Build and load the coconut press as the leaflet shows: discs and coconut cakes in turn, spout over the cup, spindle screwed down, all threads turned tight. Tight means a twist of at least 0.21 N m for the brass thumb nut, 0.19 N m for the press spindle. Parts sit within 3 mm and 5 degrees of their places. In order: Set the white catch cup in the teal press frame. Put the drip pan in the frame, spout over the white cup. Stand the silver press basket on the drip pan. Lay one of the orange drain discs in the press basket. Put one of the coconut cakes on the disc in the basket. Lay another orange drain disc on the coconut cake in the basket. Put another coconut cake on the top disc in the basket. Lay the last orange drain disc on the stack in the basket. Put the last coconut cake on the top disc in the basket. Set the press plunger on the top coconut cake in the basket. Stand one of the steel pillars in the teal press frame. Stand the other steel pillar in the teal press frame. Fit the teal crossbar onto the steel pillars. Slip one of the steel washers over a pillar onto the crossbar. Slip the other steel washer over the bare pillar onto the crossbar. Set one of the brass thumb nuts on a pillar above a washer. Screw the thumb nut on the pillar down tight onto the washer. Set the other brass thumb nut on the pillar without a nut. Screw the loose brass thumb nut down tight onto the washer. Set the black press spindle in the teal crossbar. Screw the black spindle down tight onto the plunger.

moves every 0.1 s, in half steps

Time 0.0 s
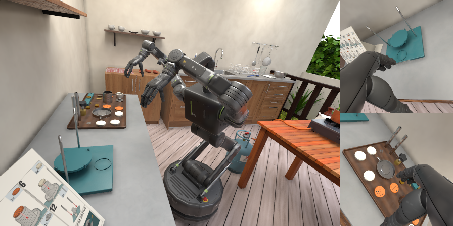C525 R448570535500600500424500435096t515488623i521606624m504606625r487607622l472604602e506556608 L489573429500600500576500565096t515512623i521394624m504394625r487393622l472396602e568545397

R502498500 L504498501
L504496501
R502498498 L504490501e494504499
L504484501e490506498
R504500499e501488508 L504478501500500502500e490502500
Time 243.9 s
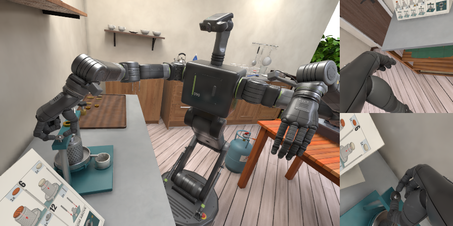C525 R428580352501600500424501435009t517529607i518562607m506545564r490542557l478542552e457545445 L589561350500600500560500580096t515512623i521394624m504394625r487393622l472396602e673545387

R498516504
R499510502
R499506502
hold
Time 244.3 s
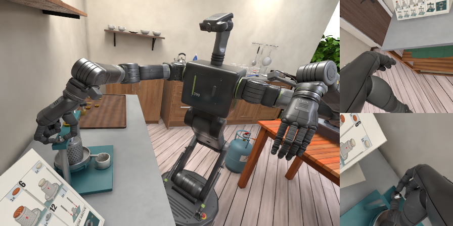C525 R428583351501600500424501435009t517529607i518562607m506545564r490542557l478542552e457547445 L588561350500600500560500580096t515512623i521394624m504394625r487393622l472396602e673545387

R501500503
Rt500504497i501496498
hold
Rt500503498i501497499
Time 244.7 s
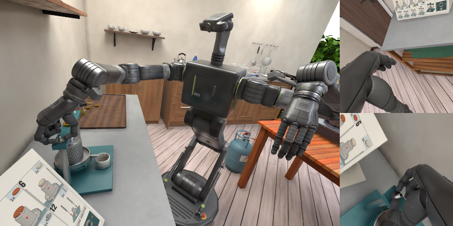C525 R428583351501600500424501435009t517530607i518563608m506545564r490542557l478542552e457547445 L589561350500600500560500580096t515512623i521394624m504394625r487393622l472396602e673545387

Rt500501500i500498500
Rt500499501i499500500
Rt500498500i500501499
Rt500497500i500502499
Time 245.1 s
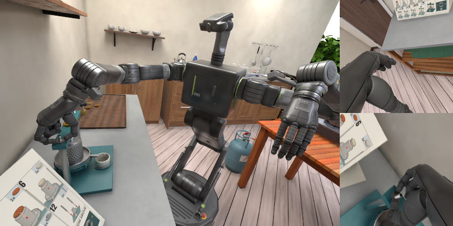C525 R428583351501600500424501435010t517528607i518563607m506545564r490542557l478542552e457547445 L589561350500600500560500580096t515512623i521394624m504394625r487393622l472396602e673545387

Rt499495501i499506500m500499503r500499502l500499502
Rt500496499m500500506r501497504l500499504
Rt500498499m500500506r500498506
R498496504m500500506l501499504
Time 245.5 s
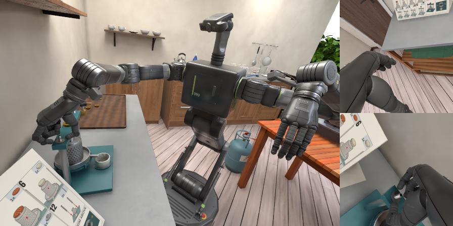C525 R428583351501600500424501435017t517524607i517568608m506544570r490540562l478540556e457547445 L589561350500600500560500580096t515512623i521394624m504394625r487393622l472396602e673545387

R498482504r500501503l501499503
R500466504r500500502l501499503
R501456509500502500500m500500501r500500502
R496456520500506500500m500500501r500500502
